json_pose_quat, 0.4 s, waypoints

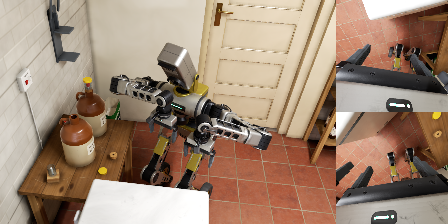R 351 68 987, 0 0 -100, 0 -100 0, 110. L 365 264 954, 0 0 -100, 0 -100 0, 110. Base. Camera 1291 607 1984, -69 -38 -62, -52 86 5
{"right": {"position": [0.351, 0.068, 0.987], "rotation": [0.000, -1.000, 0.000, 0.001], "gripper": 0.110}, "left": {"position": [0.365, 0.264, 0.954], "rotation": [0.000, 1.000, 0.000, -0.001], "gripper": 0.110}, "base": [0.000, 0.000, 0.000]}

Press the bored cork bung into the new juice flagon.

{"right": {"position": [0.350, 0.067, 0.987], "rotation": [0.000, -1.000, 0.000, 0.000]}, "left": {"position": [0.365, 0.263, 0.954], "rotation": [0.000, 1.000, 0.000, 0.000]}, "base": [0.033, -0.004, -0.241]}
